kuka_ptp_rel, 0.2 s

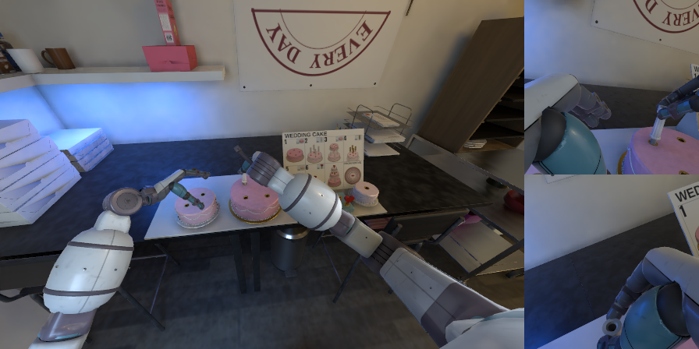R joints 56 33 -36 114 7 -80 106, 807 -147 1027, 56 45 -70, 65 -76 3, 6, tips 22 41 153, 24 79 154, 9 56 78. L joints 48 24 -19 101 69 -55 17, 753 33 1005, -2 -78 -63, -93 25 -28, 119, tips 21 14 152, 30 -130 154, 6 -130 154. Torso joints 494. Base. Head -18 37. Camera 189 -27 1474, 75 -25 -61, -32 -95 0

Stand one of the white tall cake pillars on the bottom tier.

R: PTP_REL {A1 -0.53, A2 0.24, A3 -0.62, A4 -0.45, A5 -0.53, A6 1.01, A7 0.69}
R: GRIP(0.0)
L: PTP_REL {A1 -0.05, A2 0.00, A3 -0.01, A4 -0.05, A5 0.03, A6 0.03, A7 -0.06}
